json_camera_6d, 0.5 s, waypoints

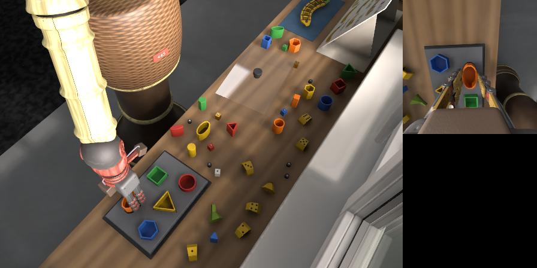R -195 175 898, 2 52 86, -80 -51 33, 39. Base. Camera 1684, -2 -52 -85
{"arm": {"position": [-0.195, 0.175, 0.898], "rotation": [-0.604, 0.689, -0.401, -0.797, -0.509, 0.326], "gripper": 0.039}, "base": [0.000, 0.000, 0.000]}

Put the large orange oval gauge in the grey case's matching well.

{"arm": {"position": [-0.194, 0.179, 0.904], "rotation": [-0.611, 0.685, -0.397, -0.792, -0.515, 0.329], "gripper": 0.030}, "base": [0.000, 0.000, 0.000]}
